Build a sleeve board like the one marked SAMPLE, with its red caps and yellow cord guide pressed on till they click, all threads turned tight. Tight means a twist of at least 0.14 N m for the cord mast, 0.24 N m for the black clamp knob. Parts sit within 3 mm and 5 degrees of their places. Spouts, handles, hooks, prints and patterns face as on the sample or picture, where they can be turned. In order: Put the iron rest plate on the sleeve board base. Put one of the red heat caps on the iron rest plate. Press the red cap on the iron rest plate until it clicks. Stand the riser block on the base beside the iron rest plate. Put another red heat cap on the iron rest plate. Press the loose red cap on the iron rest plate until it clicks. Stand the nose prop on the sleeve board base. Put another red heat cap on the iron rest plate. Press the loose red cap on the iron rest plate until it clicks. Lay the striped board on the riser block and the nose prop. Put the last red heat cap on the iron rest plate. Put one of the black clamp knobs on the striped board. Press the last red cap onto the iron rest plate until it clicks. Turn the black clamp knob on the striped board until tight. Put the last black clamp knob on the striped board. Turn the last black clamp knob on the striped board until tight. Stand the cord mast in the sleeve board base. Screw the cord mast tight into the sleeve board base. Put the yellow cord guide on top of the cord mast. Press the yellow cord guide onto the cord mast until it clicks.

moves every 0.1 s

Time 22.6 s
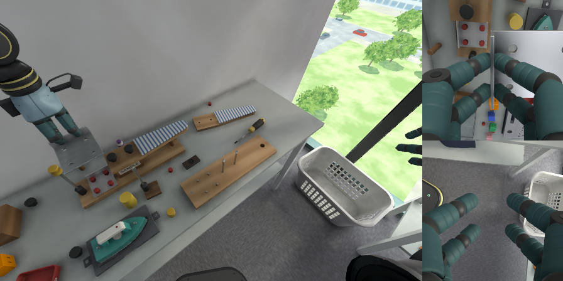C551 R609579311483590540575486565027t519478631i519521631m481521631r481478631e620576228 L413585324500600499565499424000t519506630i519493631m481493631r481506630e382559261 E492551

L568499513e521479534
L568500513e523476534
Re500500500 L568501513500501499500e528474533
L567503513e532480533
Re500500500 L566506513
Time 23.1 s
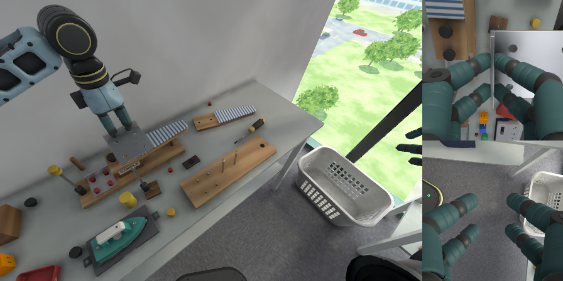C551 R609579311483590540575486565027t519478631i519521631m481521631r481478631e620576228 L445585331499600498564499423000t519506630i519493631m481493631r481506630e393549276 E492551

L565510513501501498500
L565514513
L562523512501502498500
L558531511
L551541510500502499500
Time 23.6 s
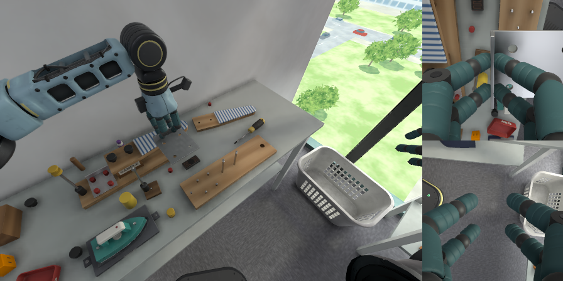C551 R609580310483590540575486565027t519478631i519521631m481521631r481478631e619577228 L469594336500600498562498422000t519506630i519493631m481493631r481506630e410551289 E492551

L544549508
L535556506
L528560505501501499500
L520564503
L515566502
